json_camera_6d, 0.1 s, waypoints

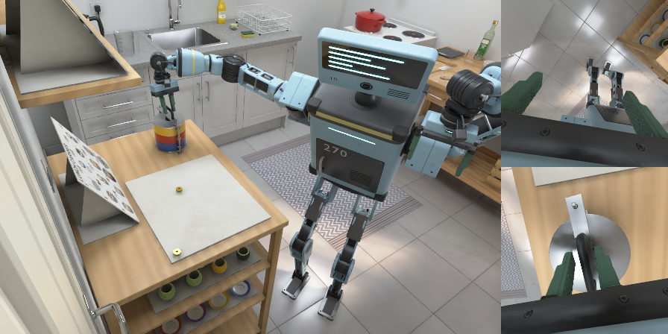R -355 -250 1554, 11 88 46, -78 36 -51, 28. L 481 -12 930, -6 79 61, -85 -37 39, 110. Base. Camera 970, 6 -79 -62
{"right": {"position": [-0.355, -0.250, 1.554], "rotation": [0.618, 0.303, -0.726, -0.779, 0.360, -0.513], "gripper": 0.028}, "left": {"position": [0.481, -0.012, 0.930], "rotation": [-0.531, 0.496, -0.687, -0.845, -0.368, 0.387], "gripper": 0.110}, "base": [0.000, 0.000, 0.000]}

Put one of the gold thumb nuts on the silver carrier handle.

{"right": {"position": [-0.353, -0.264, 1.541], "rotation": [0.620, 0.307, -0.722, -0.779, 0.350, -0.520], "gripper": 0.028}, "left": {"position": [0.481, -0.012, 0.930], "rotation": [-0.531, 0.497, -0.686, -0.846, -0.367, 0.388], "gripper": 0.110}, "base": [0.000, 0.000, 0.000]}
